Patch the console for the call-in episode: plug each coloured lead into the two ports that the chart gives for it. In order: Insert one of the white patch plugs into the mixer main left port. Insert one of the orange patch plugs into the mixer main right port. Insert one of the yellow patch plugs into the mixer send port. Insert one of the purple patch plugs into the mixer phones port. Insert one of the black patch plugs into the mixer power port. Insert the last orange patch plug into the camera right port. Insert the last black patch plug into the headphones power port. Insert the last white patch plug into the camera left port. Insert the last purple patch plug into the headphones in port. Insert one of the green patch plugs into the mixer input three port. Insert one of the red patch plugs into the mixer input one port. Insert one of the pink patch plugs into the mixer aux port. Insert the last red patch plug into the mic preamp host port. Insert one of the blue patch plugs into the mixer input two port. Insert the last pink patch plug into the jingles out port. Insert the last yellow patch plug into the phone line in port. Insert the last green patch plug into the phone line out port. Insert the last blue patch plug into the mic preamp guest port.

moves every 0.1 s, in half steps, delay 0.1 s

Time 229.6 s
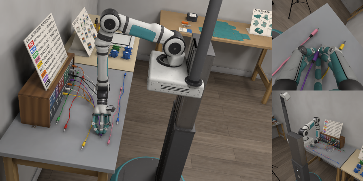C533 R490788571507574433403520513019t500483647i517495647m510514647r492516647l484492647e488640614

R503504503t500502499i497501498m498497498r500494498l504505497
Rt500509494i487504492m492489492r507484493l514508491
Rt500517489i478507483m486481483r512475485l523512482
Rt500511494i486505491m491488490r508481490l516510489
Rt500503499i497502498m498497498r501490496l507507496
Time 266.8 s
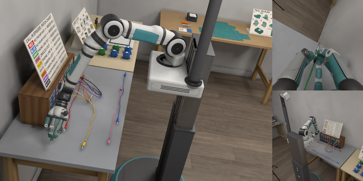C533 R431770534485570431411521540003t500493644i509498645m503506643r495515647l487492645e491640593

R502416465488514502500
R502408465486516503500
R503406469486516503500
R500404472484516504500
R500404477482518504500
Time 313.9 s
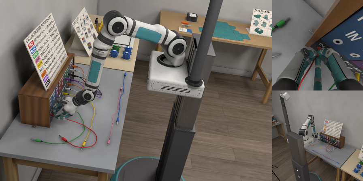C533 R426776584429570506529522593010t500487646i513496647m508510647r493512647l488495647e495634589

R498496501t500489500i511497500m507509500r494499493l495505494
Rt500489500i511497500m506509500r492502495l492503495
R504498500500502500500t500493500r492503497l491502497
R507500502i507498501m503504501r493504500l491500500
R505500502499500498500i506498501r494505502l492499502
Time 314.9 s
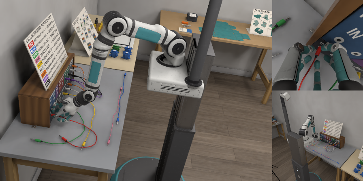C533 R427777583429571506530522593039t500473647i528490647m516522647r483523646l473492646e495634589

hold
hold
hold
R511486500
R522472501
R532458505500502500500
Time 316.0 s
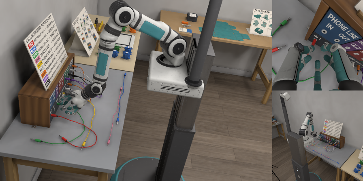C533 R440761589431571513540522589039t500473647i527491647m516522647r483523646l473492646e505614590

R560436565501534497500
R562446569501536497500
R563466573499538496500
R564490574499538496500
R564516574499538498500
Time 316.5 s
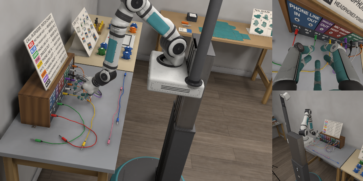C533 R455748605439573531563522574039t500472647i527491647m516522647r483523646l473492646e513602594

R564534574499540498500
R564544574499540498500
R566546574499538498500
R566548574499538498500
R564546574499538498500
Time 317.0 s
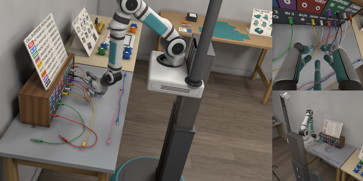C533 R473758627456574550587521544039t500473647i527491647m516522647r483523646l473492646e505611598

R563546573499538498500
R565546572497538499500
R565542572497538499500
R566534574497538499500
R566526574497536499500
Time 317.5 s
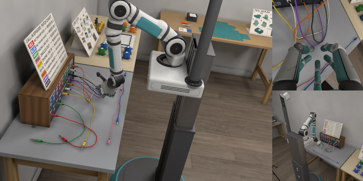C533 R489769644475576560597521515039t500473647i527491647m516522647r483523646l473492646e497620606

R564518574497536499500
R562512569499536498500
R555506563499532498500
R547504553497528499500
R542504544498524501500
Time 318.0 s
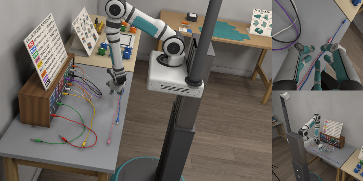C533 R507774664497577563596520480039t500473647i527491647m516522647r483523646l473492646e494625628

R532502535500518500500
R522500526500512500500
R512500515500506500500
hold
hold
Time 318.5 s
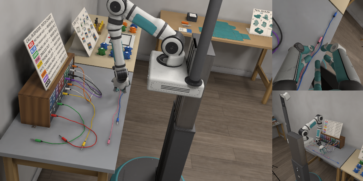C533 R513775671505578562593519468039t500473647i527491647m516522647r483523646l473492646e495625636

R502498499
R503498501
R502500512
R501504525502500499500
R499508539
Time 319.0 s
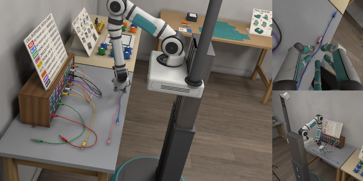C533 R513775673505578563593519468039t500473647i527491647m516522647r483523646l473492646e496626638

R498510546503500501500
R499512549504500500500
R500516547
R499522532503500501500
R502526516
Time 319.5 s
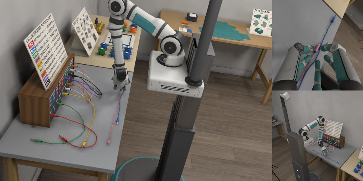C533 R512778684506576565593520469039t500473647i527491647m516522647r483523646l473492646e497630648

R502528506
R502526499
R502522499500500500500
R502518499
R503510503
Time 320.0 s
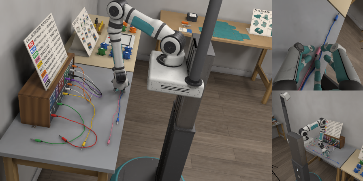C533 R512785686506576565593520469039t500473647i527491647m516522647r483523646l473492646e495637651

R509504507
R512500515
R511500519
R508500522r500501501
R506500523
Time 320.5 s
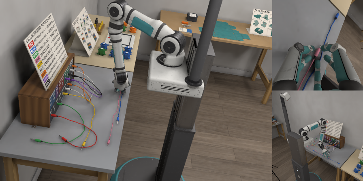C533 R514787688506576565593520468038t500473647i527491647m516522647r484522646l473492646e497639654

R504500522
R504502516
R503502509
hold
R501500502
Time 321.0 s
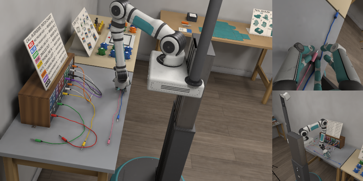C533 R515787693506576565593520468038t500473647i527491647m516522647r485522647l474492646e499639659

Rr499501501
Rt500502500i498501500m498498500r500499501l501500501
R501502497t500505500i494502500m496495500r502496500l504501500
R502504493t500509500i491503500m494493500r503495500l508502500
R501506491502498499500t500506500i494502500m496495500r503495500l510503500
R500504494t500505500i494502499m496495499r502495500l505502500
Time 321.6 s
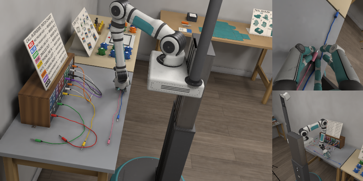C533 R515787692506576565593520468030t500477647i522492647m513519647r487519647l477492647e499639658

R500502496t500504500i495502499m498496499r501495500l505502500
R501502497t500503499i495502498m497495498r500495498l503502498
Rt500507497i491503496m494492496r503491496l509504495
Rt500510495i487504493m491488493r506487493l514506492
R502502499i488504494
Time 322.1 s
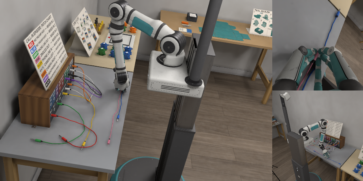C533 R514788691506575565593520469012t500486645i512496644m507510645r493514645l485493646e497640657

R502500499m495493495r504489494
R503490501t500495503i506499503m504506503r495500502l496503502
R503480503
R507470512m504505503r494499502l496504502
R510466526501498502500l498504501
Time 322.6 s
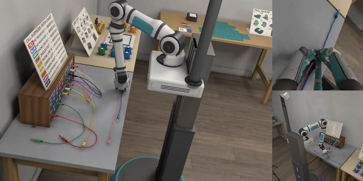C533 R515786691505575565593520469015t500485646i514496645m508511645r491515647l484493647e499637658

R514478548500494500500r497497500l500504500
R518492566500492500500r498496500
R519498570500494500500r499495499l502504499
R516500560500494500500l503504498
R511506541r500494498l504505498
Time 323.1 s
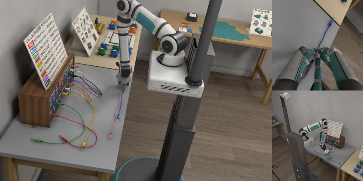C533 R518782706502576566594520474018t500484647i515495646m509513646r489515648l481494649e510634672

R508510522501498502500r501494497l504505497
R505506509501498502500l505505497
R503502501r501494497
Rr500493497l505505497
Rr500493497l505506497
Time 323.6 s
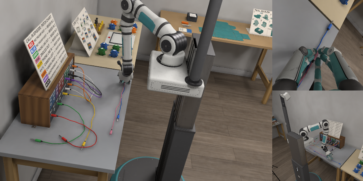C533 R519784710500575566595520476017t500484647i515495646m509513646r490515647l483494648e513635676

R502498499
hold
R502500499t500497500i503499501m502503500r497496498l501506497
R503506501t500493500i507498501m504506500r494499498l497504497
R503508501t500491500i509497500m506508500r492502497l493503497
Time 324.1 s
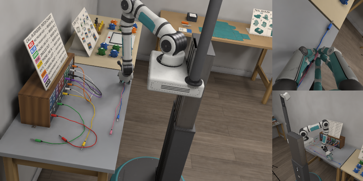C533 R519784710500575566595521476017t500483647i516495646m509513646r491515647l484494647e512636676

R503506501r492502498l493503498
R501500502t500497500r494502498l494502498
R501498502r496502499l496501499
Rr499501500l498500500
R503498501r500501501
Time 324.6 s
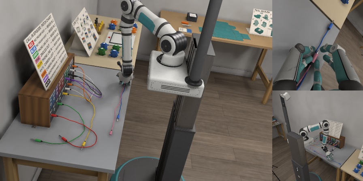C533 R519786711500575566595520476035t500475647i524492646m515521646r482519644l475495644e513637676

R502500499r502501502l501498502
R501502497r503501502l502497502
R502504495r503500501
R503504497
R503504497
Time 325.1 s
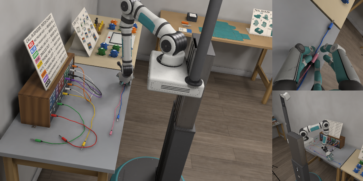C533 R519786711500575566595521476036t500475647i524492646m515521646r484521647l475493646e512638676

R501502497
hold
R502500499
hold
hold
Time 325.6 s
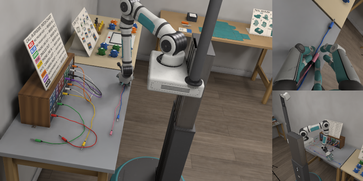C533 R519787710500575566595520476035t500475647i524492646m515521646r485520646l476492646e512639676

hold
hold
hold
R501498497
hold
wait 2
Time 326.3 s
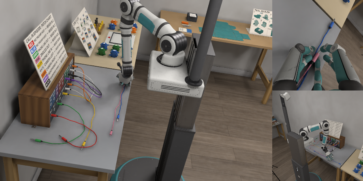C533 R519787710500575566595520476035t500475647i524492646m515521646r485520646l476492646e512639676

R503502497497504499500t500503499i499500500m499499500r501499500l502501500
R502504495496506500500t500506499i495501500m497496500r503496500l505502500
R502504493496508500500t500509500i492502500m495493500r505494500l508503500
R502504495496508501500t500511500i490503500m493491500r505492500l509504500
R502504495t500507500i491503500r499499500l501501500
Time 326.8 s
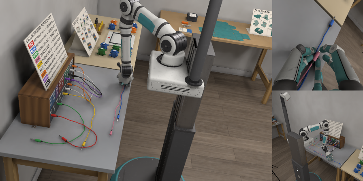C533 R520788709503577564594520472026t500480646i521493646m513518647r488518646l480493646e511638675

R503504497498502501500t500502497i494502496m496495496r502493496l506503496
Rt500507492i486505488m491488488r508485488l516507488
Rt500514488i478507481m486481480r514477481l525511480
Rt500515489i479507483m487482482r513476480l525512480
R502496499t500507496i489504492m493490492r508483489l516510488
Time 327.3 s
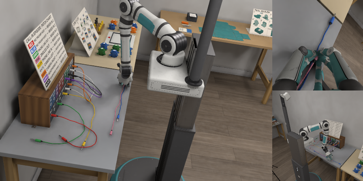C533 R520789709504578562593519469006t500490641i509497640m505507640r495513643l489492643e511639675

Rt500511492i483506486m490485486r511478482l522513482
hold
R502496499r511478482
hold
R501494497i483506487
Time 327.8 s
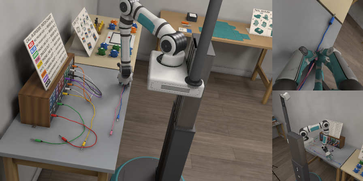C533 R520789709504578562593520469005t500491641i508497640m505507640r495513643l489492643e511638675

R501492497
R502488499
R502486499
R502478499
R502472499
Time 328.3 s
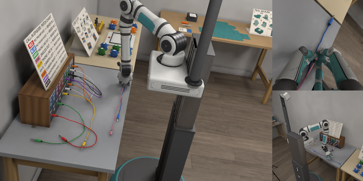C533 R520786709504578562593519469005t500491641i508497640m505507640r495513643l489492643e511636675

R504472499l521513483
R502474499
R502482499
hold
hold
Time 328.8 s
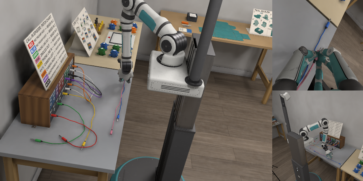C533 R520780709504578562593520469005t500491641i508497640m505507640r495513643l489492643e513630673

hold
R491490488502496499500
R480478475502490499500
R468468465503486501500
R461462457504484500500
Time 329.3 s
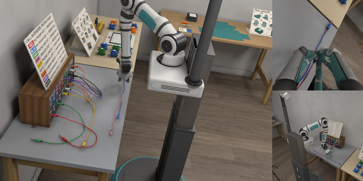C533 R516777706502577563595519474005t500491641i508497640m505507640r495513643l489492643e512628670

R455456446504480500500
R450452440504478500500
R448452434504474500500
R448456430504470500500
R451462426503468501500
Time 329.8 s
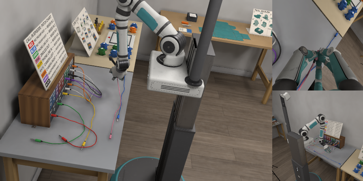C533 R503766690488575565598520495005t500491641i508497640m505507640r495513643l489492643e506618654

R455468425503468501500
R460472425503466501500
R462476427503466501500
R465478428501466502500
R465478428501464502500
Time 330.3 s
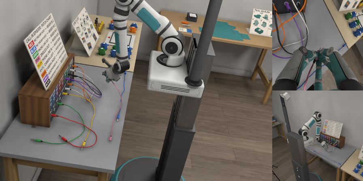C533 R490758670468573561595521525005t500491641i508497640m505507640r495513643l489492643e503611635

R465480428501464502500
R463482430501466502500
R462486433501466504500
R464490437501466504500
R463496441501464502500
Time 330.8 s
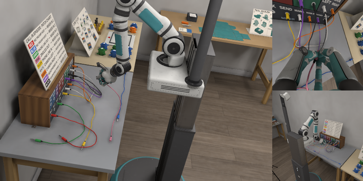C533 R478753649447571547580522556005t500491641i508497640m505507640r495513643l489492643e504607620

R463502446501464502500
R462508448501466502500
R463512452501466502500
R462516454499464503500
R459520458499464503500
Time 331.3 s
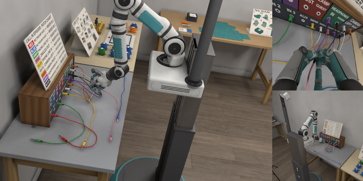C533 R468755635435570531560521577005t500491641i508497640m505507640r495513643l489492643e502610616

R451524461499466503500
R441528462500466504500
R430534473499470503500
R422540484499476503500
R420544498498484501500
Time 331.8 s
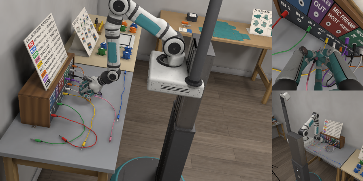C533 R450765624427568509533523592005t500491641i508497640m505507640r495513643l489492643e496620619

R425546504500490500500
R438542506500494500500
R451538505
R466532506
R476524505
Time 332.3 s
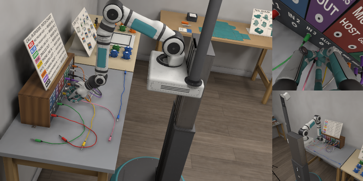C533 R434776625427568506528522593005t500491641i508497640m505507640r495513643l489492643e490632621

R488510502
hold
hold
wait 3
R501498504
hold
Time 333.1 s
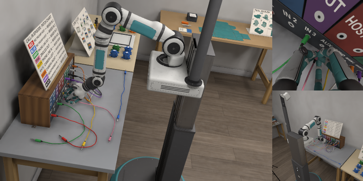C533 R432778625427568506528523593005t500491641i508497640m505507640r495513643l489492643e490634621

hold
hold
R498500501499500503500
R494500500500500504500
R494500502
R496500501501502502500l520513484
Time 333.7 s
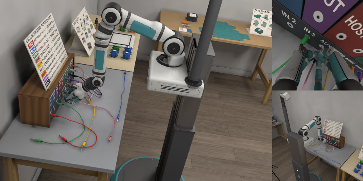C533 R431778625426567506528523593005t500491641i508497640m505507640r495513643l489492643e489635621

R496500501
R496498501500500500500
R494498502
R495498504
R497498503
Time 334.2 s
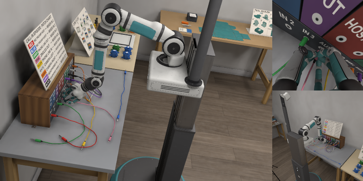C533 R429778625426567506528523593005t500491641i508497640m505508640r495513643l489492643e489635621

hold
hold
R494498502
R492498501501500502500
R490498502r511477481
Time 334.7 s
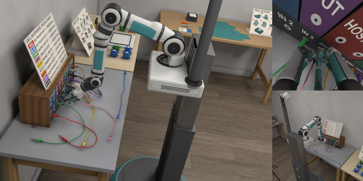C533 R428778626426566506528523593005t500491640i508497640m504508640r495513643l489492643e489635621

R488498502499500503500
R488498502500500504500
R486498503
R486496503r512478481
R484496504
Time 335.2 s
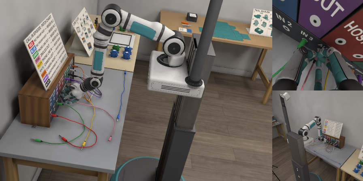C533 R427778626425566506528523593005t500491640i508497640m504508640r495513643l489492643e489636621

hold
hold
hold
R488494502
hold
R485494501
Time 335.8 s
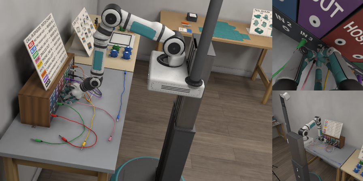C533 R427778626425566506528523593005t500491640i508497640m504507640r495513643l489492643e489636621

R484492502l521512484
hold
hold
hold
R482494503
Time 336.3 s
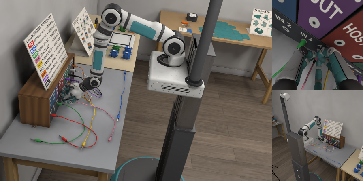C533 R427778626425566506528523593005t500491640i508497640m504507640r495513642l489492643e489636621

R480494503
hold
R486494503
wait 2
R484494502
R482494503
hold
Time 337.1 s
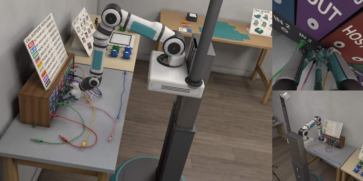C533 R426778626425566506528523593005t500491640i508497640m504507640r495513642l489492643e489636621

R482494503r511479483l522512482
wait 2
R490496502t500505497i491503494m495492494r506488492l512507492
R499498503t500500501i499500500m500499500r500499500l501500500
R501498502t500499500i501500500m500501500r499500500l499500500
R501498502m500501500
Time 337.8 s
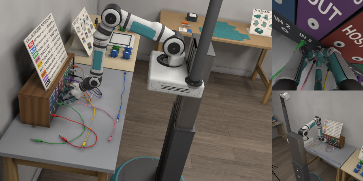C533 R426778626425565506528523593007t500489642i509497641m505508641r494514643l488491643e489636621

R505498502t500500498i501500499m500500499r500500499l500500499
R509496501500500500500t500500499m500500499l500500499
R513496500499500498500t500496500i505498500m503504500r498502499l496499500
R515494501499500496500t500490503i509497503m507508503r495504501l491500502
R515496501500500494500t500488505i511496505m508510505r493505503l490500503
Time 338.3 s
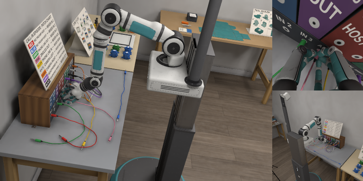C533 R428777626425566506528523593016t500485642i514496641m507512641r491517643l483490643e489635621

R515496501500500494500t500490504i510496505m508509505r493505503l492501503
R515496499499500492500t500493503i508497504l495501502
R513494500499500492500m503504502l497501501
R507496502m502502501
hold
